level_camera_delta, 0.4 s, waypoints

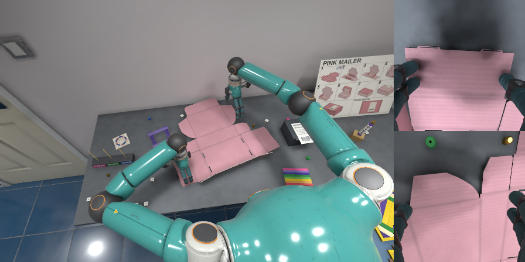R 148 755 658, 4 99 -10, 36 -11 -93, 121, tips 0 -69 147, 12 69 148, -12 69 148. L -102 823 348, 0 100 -1, -38 1 92, 100, tips 0 59 145, 12 -58 147, -12 -58 147. Base. Camera 848, -4 83 56, 100 5 0

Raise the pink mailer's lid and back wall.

R492518523501500500505t500497499i500503499m500502499 L499517499500500500499t500500500i500500500m500500500 B500500500
